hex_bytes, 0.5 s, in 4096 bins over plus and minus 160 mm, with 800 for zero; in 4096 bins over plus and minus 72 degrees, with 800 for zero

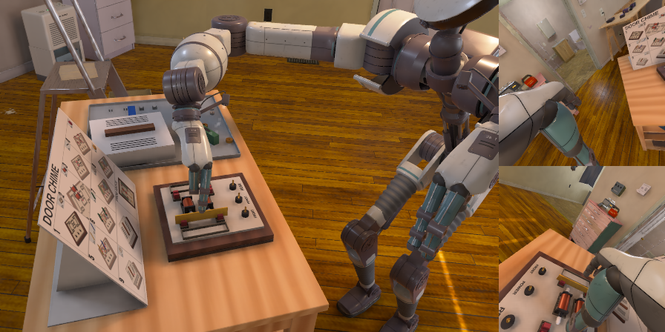R -91 631 795, 0 100 -4, 19 -4 -98, 67, tips 21 -3 153, 21 116 155, 9 54 93. L 325 438 493, 0 100 0, 72 0 70, 119, tips 22 14 152, 30 -130 154, 6 -130 154. Base. Camera 732, 3 57 82, 100 -5 0

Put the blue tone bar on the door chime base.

62627877E80F7FA9BCAD980E8DE78481C71A75A800800800800800800800800800000800800800800800800800800800800800800
